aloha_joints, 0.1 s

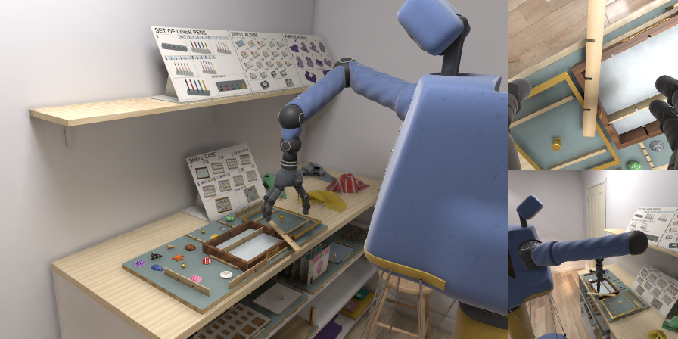R joints 104 40 -115 132 -71 -2 125, 554 -173 157, 0 0 -100, 59 80 0, 138, tips 0 -81 177, 15 79 178, -15 79 178. Torso joints 777. Base. Camera -80 1105 772, 50 -81 -30, -85 -53 3
[1.819, 0.702, -2.009, 2.298, -1.240, -0.042, 2.183, 0.90, 0.000, -0.081, 0.177, 0.015, 0.079, 0.178, -0.015, 0.079, 0.178, 0.777, 0.000, 0.000, 0.000]

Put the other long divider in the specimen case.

[1.812, 0.716, -2.007, 2.306, -1.228, -0.062, 2.177, 0.80, 0.000, -0.075, 0.177, 0.015, 0.068, 0.178, -0.015, 0.068, 0.178, 0.777, 0.000, 0.000, 0.000]
